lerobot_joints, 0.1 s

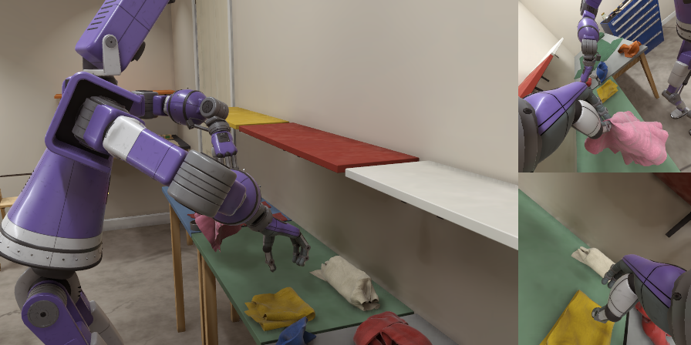R joints 81 62 -97 123 16 -55 79, 445 -189 113, 10 1 -99, 98 14 10, 51, tips 16 14 124, 21 79 125, 4 80 125, -12 80 122. L joints 102 66 -88 120 108 -58 -43, 381 142 262, 5 0 -100, 0 100 0, 0, tips 15 -41 122, 21 -55 125, 4 -55 124, -13 -51 121. Torso joints 491. Base. Camera 17 -1287 605, 31 93 -22, 95 -32 -2
{"right_j1.pos": 80.5, "right_j2.pos": 62.3, "right_j3.pos": -96.9, "right_j4.pos": 122.6, "right_j5.pos": 16.4, "right_j6.pos": -55.0, "right_j7.pos": 78.9, "right_grip.pos": 53, "right_thumb_x.pos": 15.6, "right_thumb_y.pos": 13.7, "right_thumb_z.pos": 124.1, "right_index_x.pos": 21.1, "right_index_y.pos": 79.0, "right_index_z.pos": 125.3, "right_middle_x.pos": 3.6, "right_middle_y.pos": 79.6, "right_middle_z.pos": 125.2, "right_ring_x.pos": -12.4, "right_ring_y.pos": 79.6, "right_ring_z.pos": 121.7, "left_j1.pos": 102.0, "left_j2.pos": 65.5, "left_j3.pos": -87.7, "left_j4.pos": 120.4, "left_j5.pos": 108.0, "left_j6.pos": -57.9, "left_j7.pos": -42.7, "left_grip.pos": 0, "left_thumb_x.pos": 15.3, "left_thumb_y.pos": -40.7, "left_thumb_z.pos": 122.5, "left_index_x.pos": 20.7, "left_index_y.pos": -55.2, "left_index_z.pos": 124.9, "left_middle_x.pos": 3.9, "left_middle_y.pos": -55.0, "left_middle_z.pos": 124.4, "left_ring_x.pos": -12.7, "left_ring_y.pos": -51.2, "left_ring_z.pos": 121.4, "t1.pos": 490.9, "forward.pos": 0.0, "left.pos": 0.0, "turn_left.pos": 0.0}

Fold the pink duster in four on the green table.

{"right_j1.pos": 80.5, "right_j2.pos": 62.3, "right_j3.pos": -96.9, "right_j4.pos": 122.6, "right_j5.pos": 16.4, "right_j6.pos": -55.0, "right_j7.pos": 78.9, "right_grip.pos": 53, "right_thumb_x.pos": 15.4, "right_thumb_y.pos": 13.4, "right_thumb_z.pos": 124.1, "right_index_x.pos": 21.1, "right_index_y.pos": 78.4, "right_index_z.pos": 125.1, "right_middle_x.pos": 3.7, "right_middle_y.pos": 79.7, "right_middle_z.pos": 125.2, "right_ring_x.pos": -12.4, "right_ring_y.pos": 79.7, "right_ring_z.pos": 121.7, "left_j1.pos": 103.1, "left_j2.pos": 66.1, "left_j3.pos": -86.4, "left_j4.pos": 121.4, "left_j5.pos": 108.8, "left_j6.pos": -58.8, "left_j7.pos": -41.7, "left_grip.pos": 0, "left_thumb_x.pos": 16.4, "left_thumb_y.pos": -46.8, "left_thumb_z.pos": 120.5, "left_index_x.pos": 20.3, "left_index_y.pos": -50.4, "left_index_z.pos": 123.3, "left_middle_x.pos": 4.0, "left_middle_y.pos": -53.9, "left_middle_z.pos": 123.9, "left_ring_x.pos": -12.7, "left_ring_y.pos": -51.8, "left_ring_z.pos": 121.4, "t1.pos": 490.8, "forward.pos": -0.1, "left.pos": 0.0, "turn_left.pos": 0.0}
